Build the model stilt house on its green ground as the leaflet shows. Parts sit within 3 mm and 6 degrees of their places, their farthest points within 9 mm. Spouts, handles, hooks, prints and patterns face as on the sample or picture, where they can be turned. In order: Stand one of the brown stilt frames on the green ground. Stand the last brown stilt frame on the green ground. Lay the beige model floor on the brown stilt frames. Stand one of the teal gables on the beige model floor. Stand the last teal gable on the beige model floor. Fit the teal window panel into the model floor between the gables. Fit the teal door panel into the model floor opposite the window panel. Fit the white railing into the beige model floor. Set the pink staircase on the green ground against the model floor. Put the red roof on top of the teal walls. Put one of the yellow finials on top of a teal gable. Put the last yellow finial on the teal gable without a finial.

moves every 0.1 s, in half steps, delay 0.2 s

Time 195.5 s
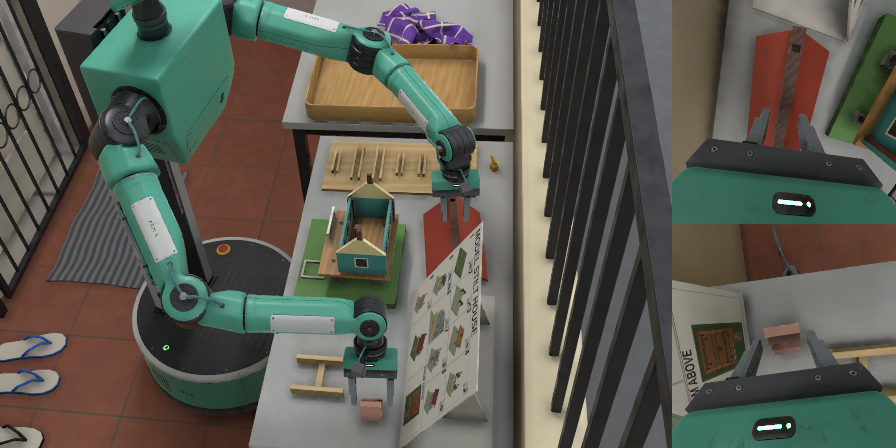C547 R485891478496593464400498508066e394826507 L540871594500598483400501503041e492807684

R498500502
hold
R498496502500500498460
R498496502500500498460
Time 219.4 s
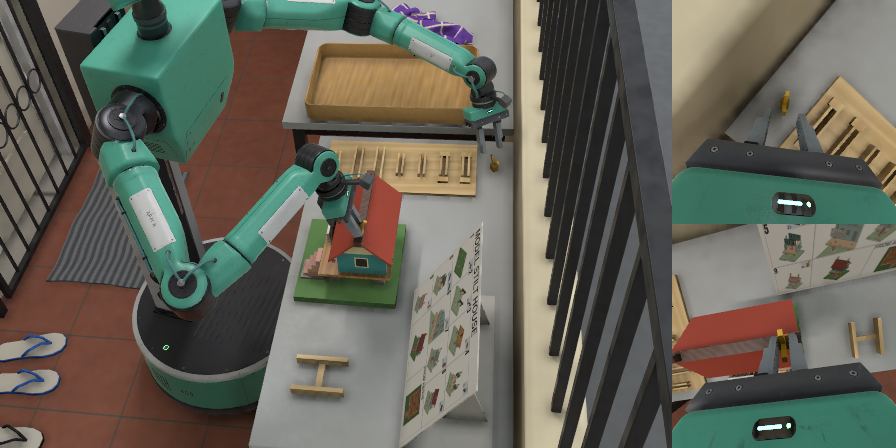C547 R482842561534594494485499401015e398814503 L572882666515591463408499461038e486814737

R498506500500500502500
hold
hold
R498502500
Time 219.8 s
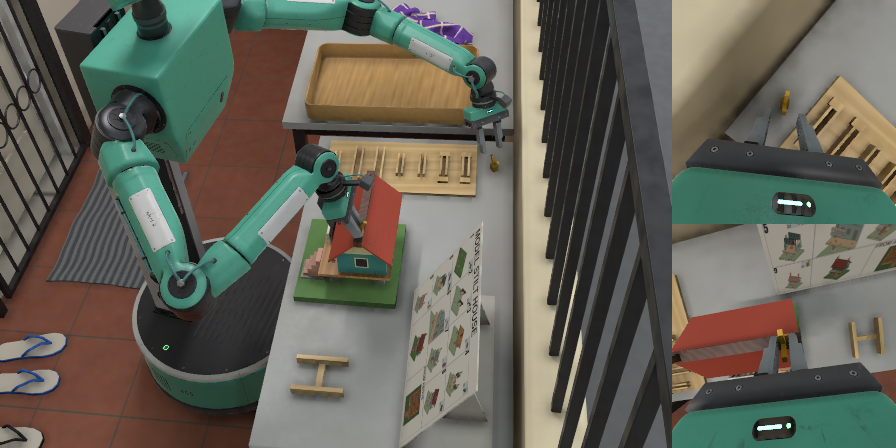C547 R482842561533594494485499401015e398814503 L572882666515591463408499461038e486814737

R498500500
R498498500
R498498500500500500515
hold
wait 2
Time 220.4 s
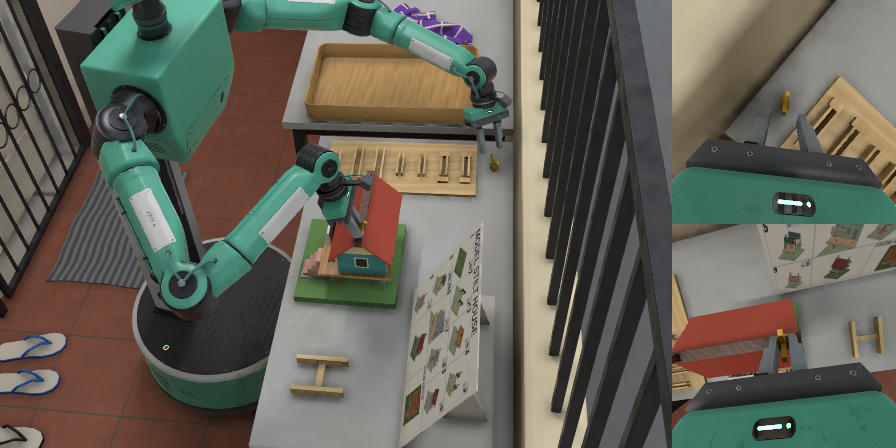C547 R482842561533594494485499401027e398814503 L572882666515592463408499461038e486814737

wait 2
R496476500 L501516492502500498500
R496452498 L502534486502502498500
R489432493 L504544481
R478424485 L506544483
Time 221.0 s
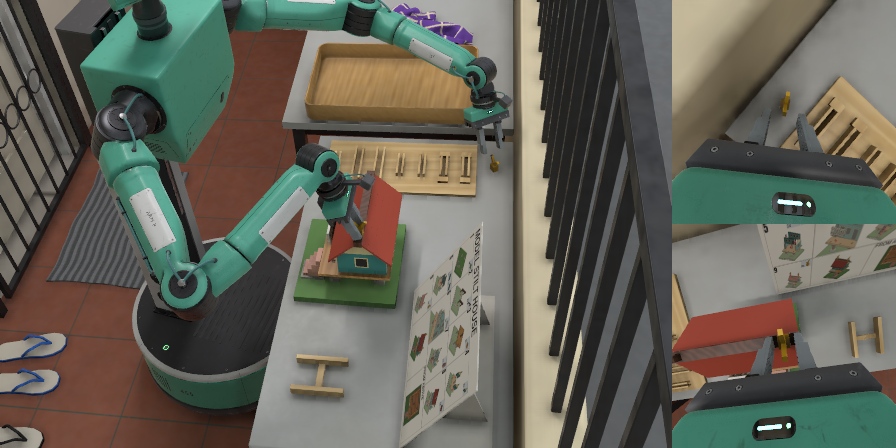C547 R482838561533594494485499401030e399812503 L572885665516592463408500461038e486816734

R455426465 L502532486
R435436447 L501520492500500500462
R424448441e422466459 L498508496
R426462440
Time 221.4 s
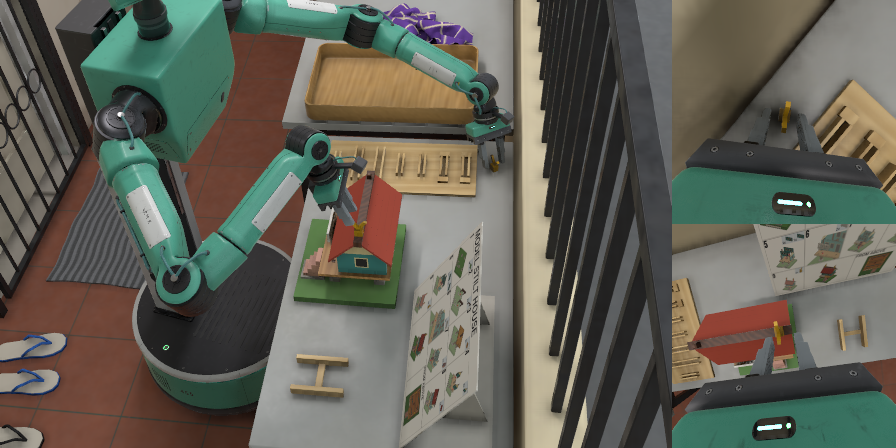C547 R476823555533594494485499401030e392804497 L574894662515592463408500462038e487820728

R440490451
R455514465
R476524483
R493524495
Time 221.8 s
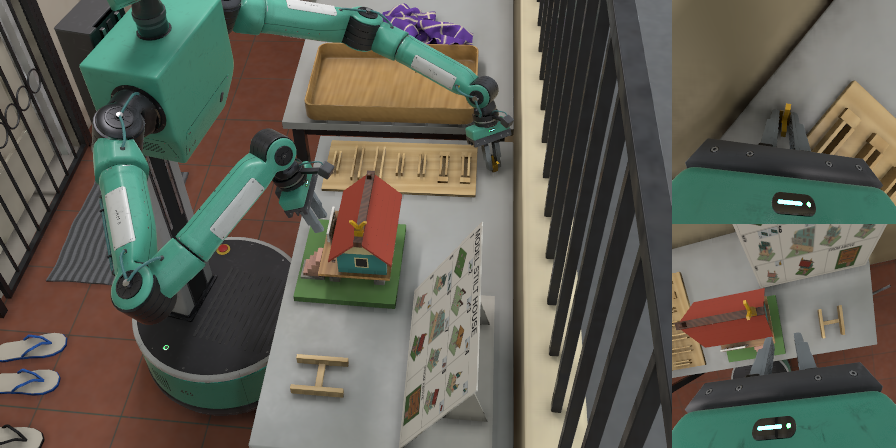C547 R461818543533594494485499401030e375800491 L573894661515592463408500462015e487820727

R498516502
R498504502498500500500
hold
hold
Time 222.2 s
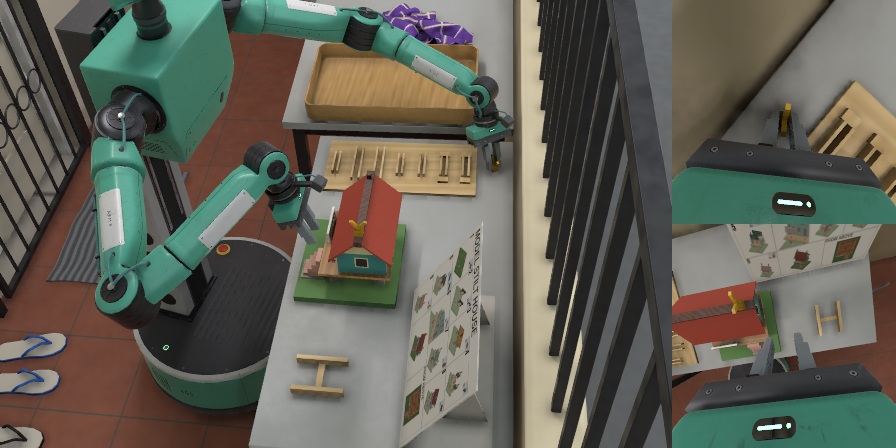C547 R459823542533594494485499401030e372801491 L574894661515592463408500462015e487820727

L498482500
L494466497
L480450488500496500500
L463442476500492500500
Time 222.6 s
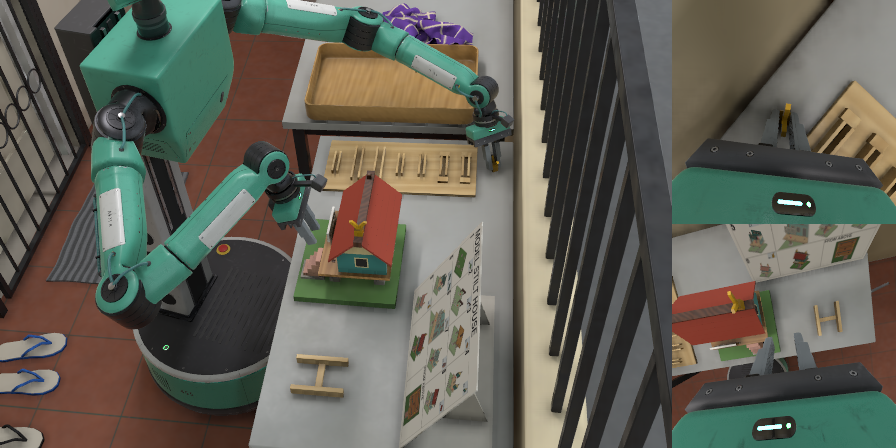C547 R459822542533594493485498401030e373801491 L574892661516592463408500462015e487818729

L447436464500486500500
L434436454500478500500
L427438448500472500500
L423440447500470500500
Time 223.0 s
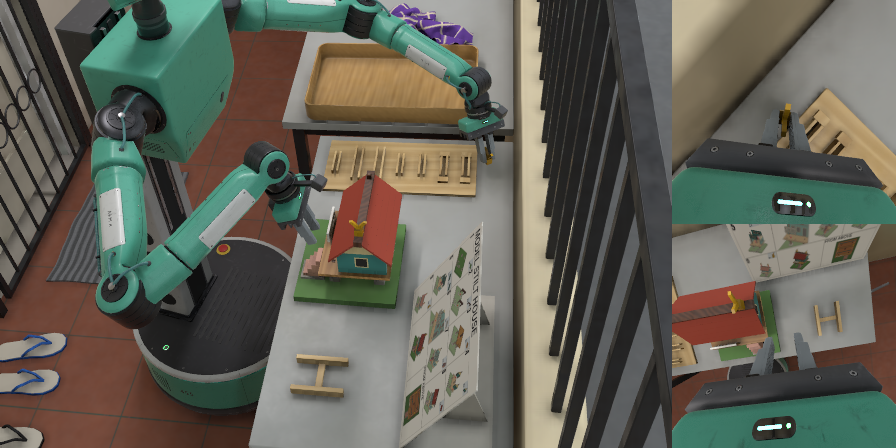C547 R459822542533594493485498401030e372801491 L565880655519592465411501454015e486813738

L421440445498470502500
L425440447498470502500
L423442447500468502500
L423442447500468500500e515482474
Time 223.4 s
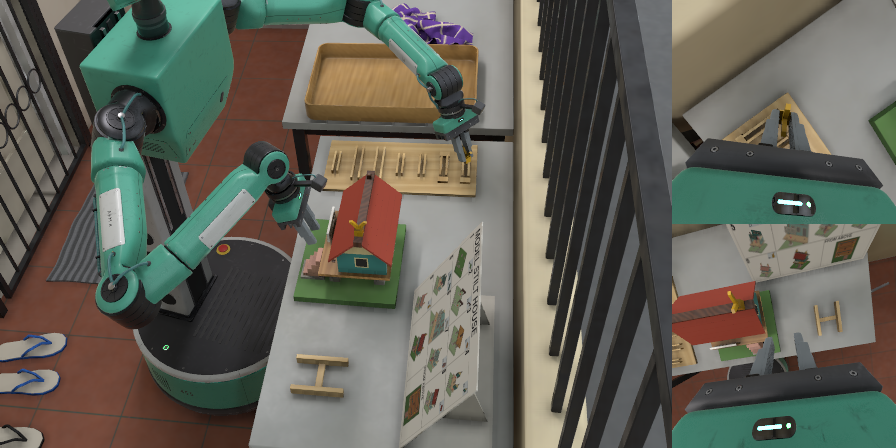C547 R459822542533594493485498401030e373801491 L548867644526592470424500435015e487808741

L423442447500470500500e518482466
L423442447500470500500e519488455
L421442447500468502500e520488447
L421440447500468500500
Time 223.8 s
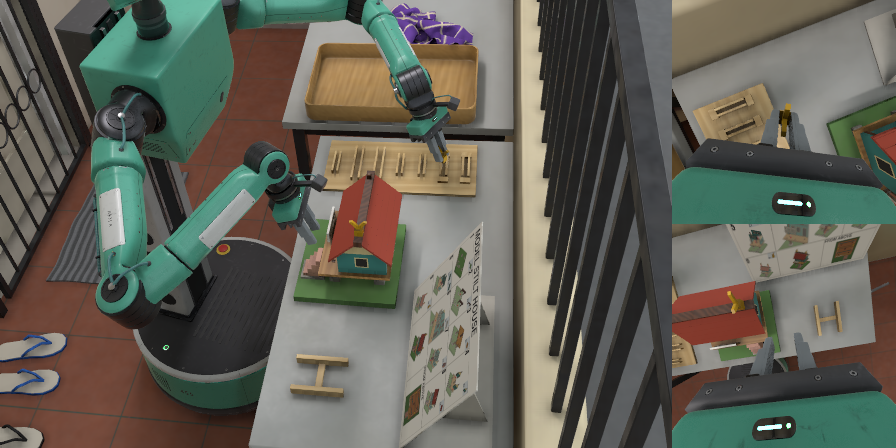C547 R459822542533594493485498401030e373801491 L531855632532592477441500419015e490805734

L423442447500470500500
L423442447500470500500
L421444449500470502500
L421442449500470500500
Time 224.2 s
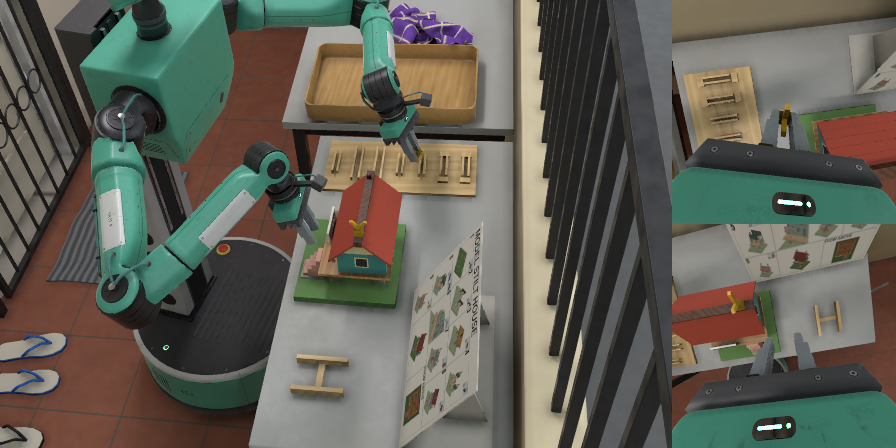C547 R459822542533594493485498401030e373801491 L514842620537592485461500408015e494802719

L421446449500474500500e511460412
L426454451500480500500e511428422
R498498502 L439478461498488500500e505434441
L454504471498494502500e499476456
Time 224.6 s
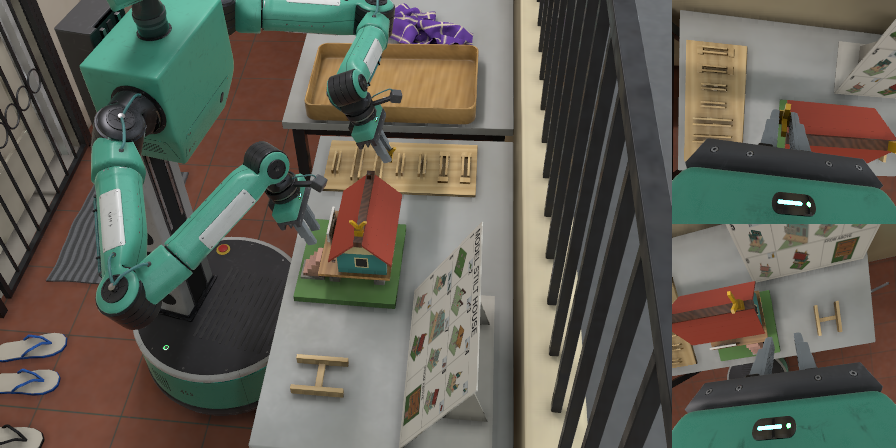C547 R459822542533594493485498401030e373802491 L497830609539592493481500402015e496792701

L476520487e497508476
L492524499500500500500e499512494
L498514504e500506502
Le500504502
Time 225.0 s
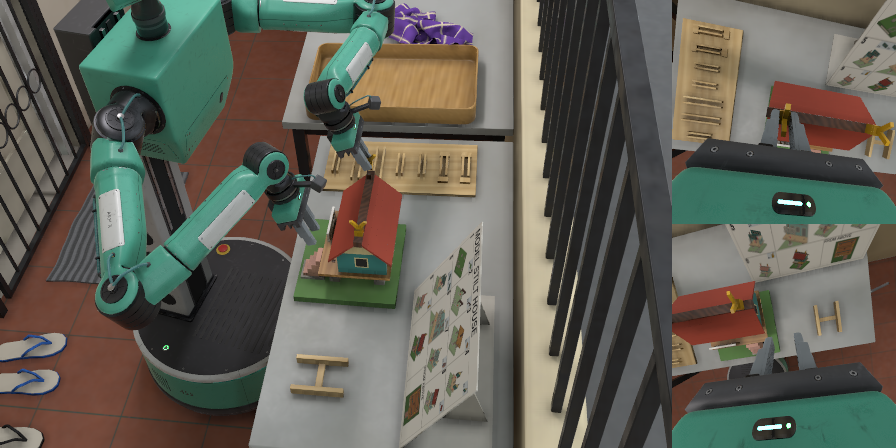C547 R459823542533594494485499401030e373802491 L489832604539592494485500401015e496790695

L498498502
hold
hold
hold
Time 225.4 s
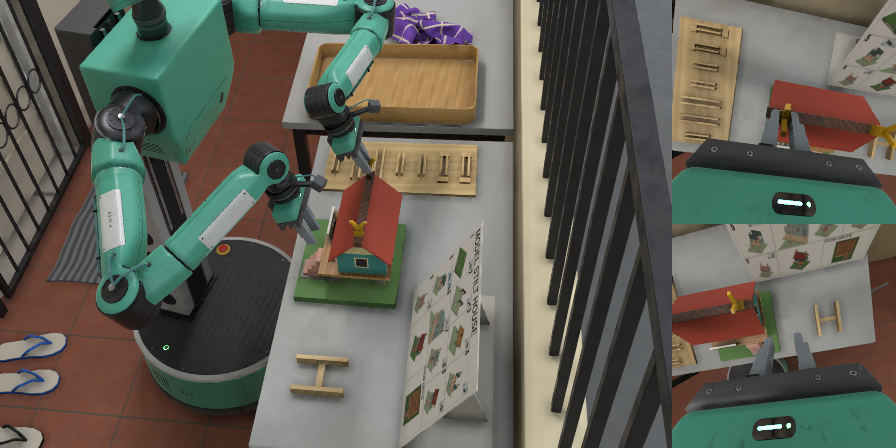C547 R459823542533594494485499401030e373801491 L489833604540592494485500401015e496790695

hold
hold
L500498504
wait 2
L498498504
hold
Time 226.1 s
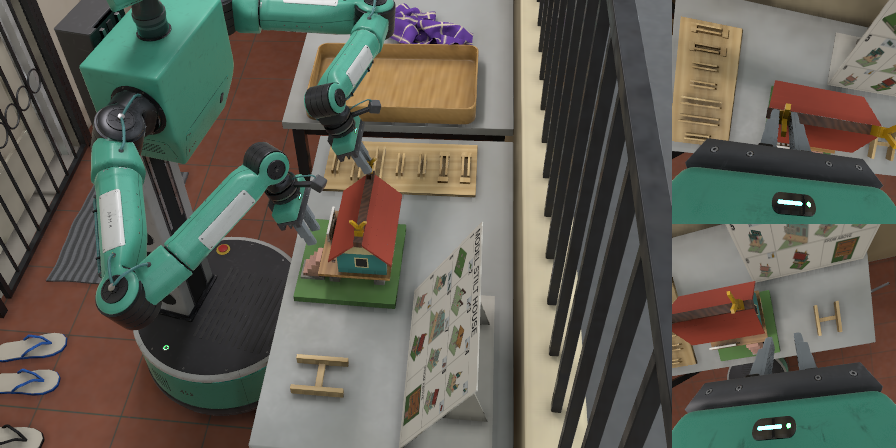C547 R459823542533594494485499401030e373801491 L489833604539592494485500401015e496790696

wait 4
L497506504
L497512506498500502500
L498512504
L498510504
L498512502
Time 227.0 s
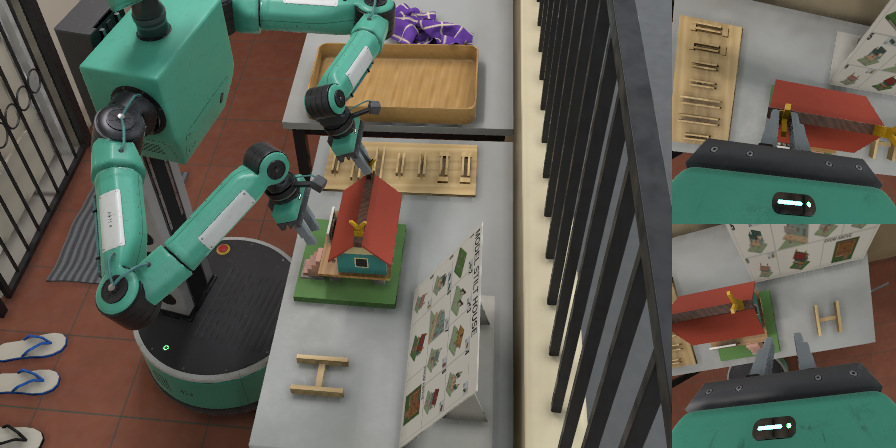C547 R459823542533594494485499401030e373801491 L489835605539592494485499401015e496792697

L498512502
L498508502
hold
hold
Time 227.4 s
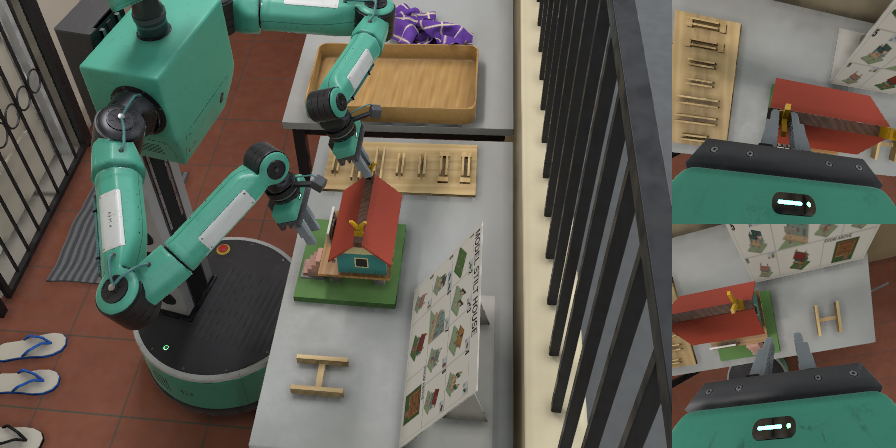C547 R459823542533594494485499401030e373801491 L489838605539592494485499401015e496793697

hold
L498506502
L498512502
L498516502
L498516504
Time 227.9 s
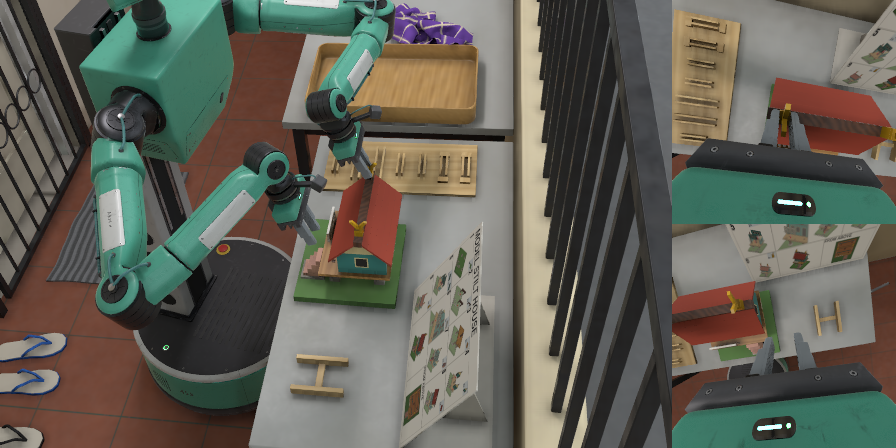C547 R459823542533594494485499401030e373801491 L489838605539592493485499401015e496794697

hold
hold
L498508502
hold
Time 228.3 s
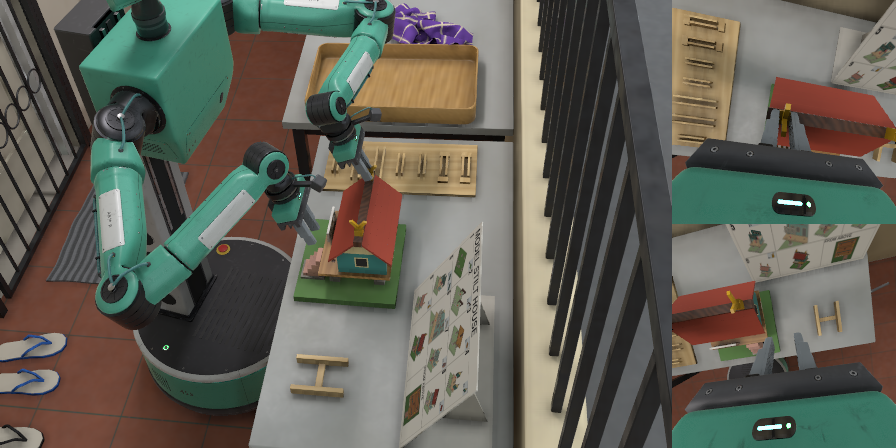C547 R459823542533594494485499401030e373801491 L489840604539592493485499401015e496794697

hold
L498504502
L498500504
hold
L498500504500500502515
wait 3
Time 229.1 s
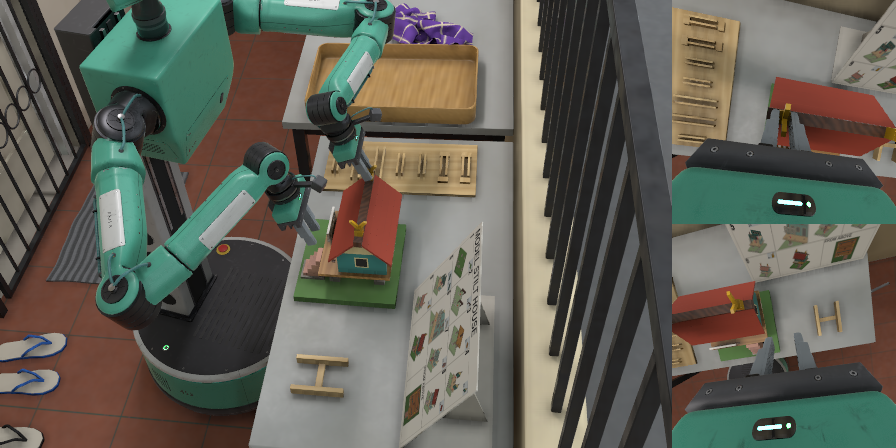C547 R459823542533594494485499401030e373801491 L489840605538592494485499401027e496794697

hold
hold
L498474502
L498450504
L495430513
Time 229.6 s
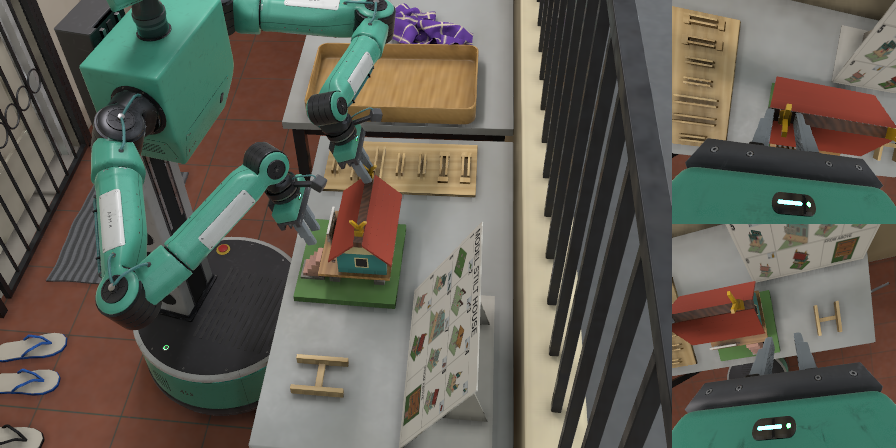C547 R459823542533594494485499401030e373801491 L489838605538592494485500401030e496793697

L493422527e504438518
Re504502502 L488426554e504426546
L484436581e499426571
L479450595e492434586
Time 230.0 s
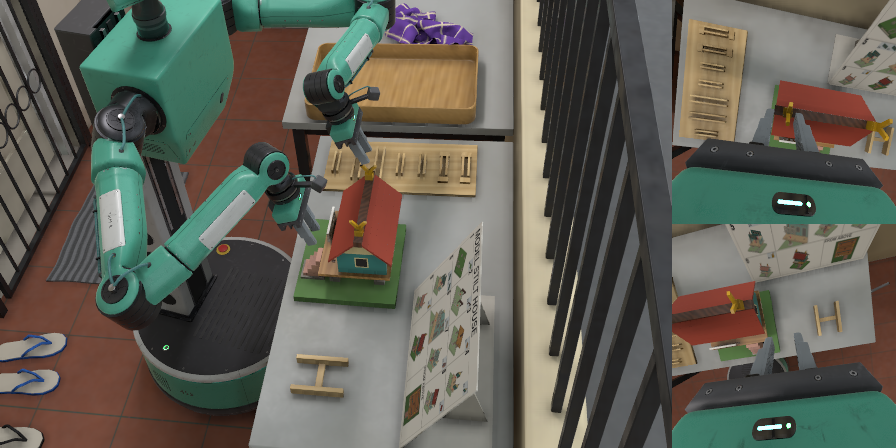C547 R459823542533594494485499401030e373802491 L488823611538592494485499401030e497781702

L479464595e491462590
L481488579e491492572
L487512558
L494526531
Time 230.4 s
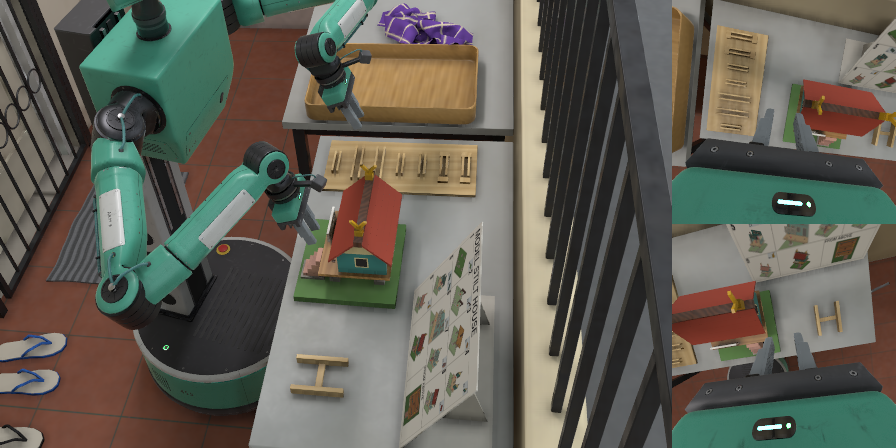C547 R459822542533594494485499401030e373801491 L484815629538592493485499401030e495772720

L497526510
L498516502
L498504502
hold
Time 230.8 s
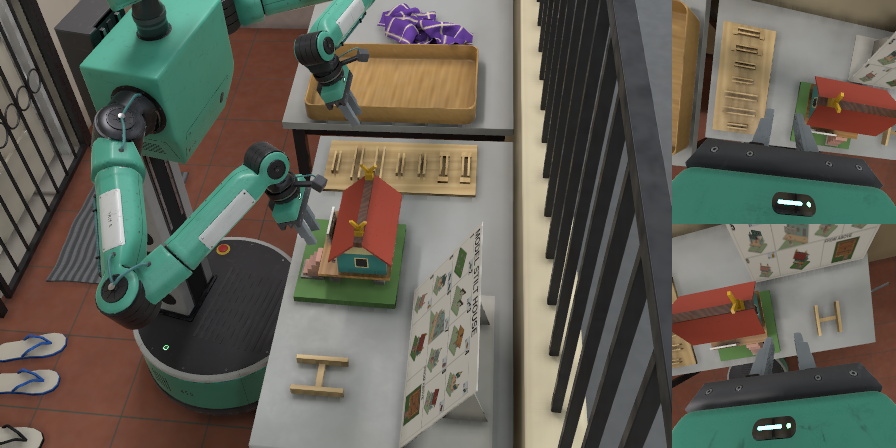C547 R459823542533594494485499401030e373801491 L483820633538592494485500401030e495775724

hold
hold
hold
hold
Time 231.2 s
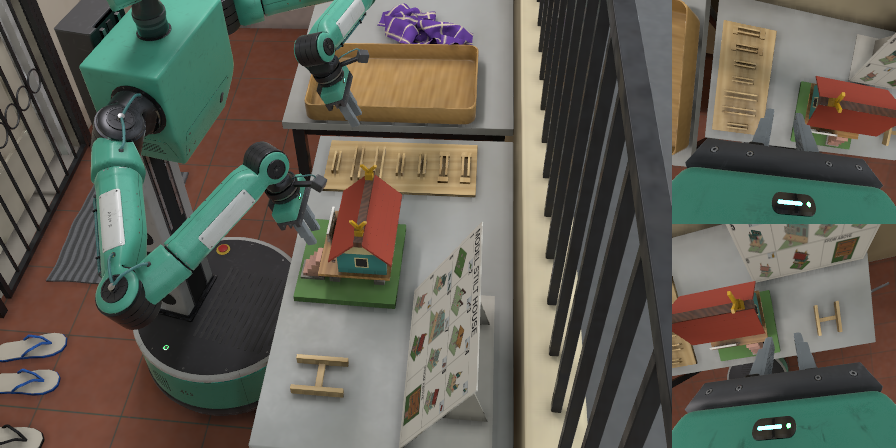C547 R459822542533594494485498401030e373801491 L483820633538592494485500401030e495775724

hold
hold
hold
hold
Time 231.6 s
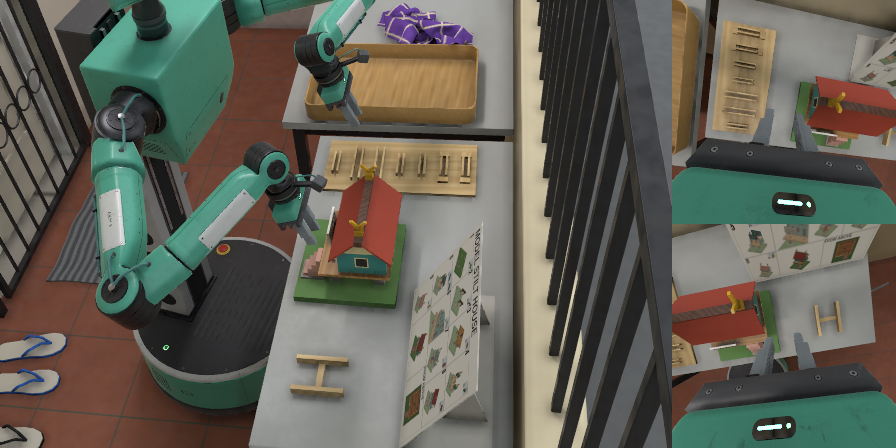C547 R459823542533594494485498401030e373801491 L483820633538592494485500401030e495775724

done
